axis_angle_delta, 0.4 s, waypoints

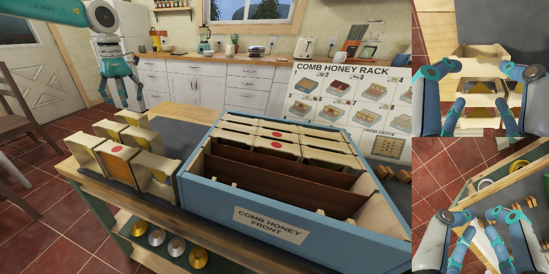R 316 -424 213, 2 -2 -100, 92 38 1, 22, tips 0 -18 123, 18 0 123, 0 18 123, -18 0 123. L 458 510 175, -1 -1 -100, 78 -62 0, 69, tips 0 41 123, 41 0 123, 0 -41 123, -41 0 123. Base. Head 28 34. Camera 154 42 359, 73 39 -56, 48 -88 0

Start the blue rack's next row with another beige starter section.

right position: 0.0 0.0 0.0; gripper: 2.2; thumb: 0.0 -0.1 0.0; index: 0.1 0.0 0.0; middle: 0.0 0.0 0.0; ring: 0.0 0.0 0.0
left position: 0.2 0.1 -5.2; rotation: 0.89 -0.11 0.45 0.1; gripper: 6.9; thumb: 0.0 0.1 0.0; index: 0.1 0.0 0.0; middle: 0.0 0.0 0.0; ring: 0.0 0.0 0.0
base: 0.0 0.0 0.0
